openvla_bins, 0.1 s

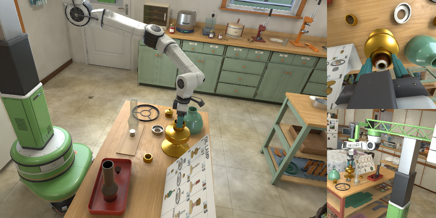R 83 63 1086, -9 82 56, 10 -55 83, 58. Base. Camera 840, 9 -82 -56

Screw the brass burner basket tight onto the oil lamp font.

128 128 128 124 160 150 129 128 128 128
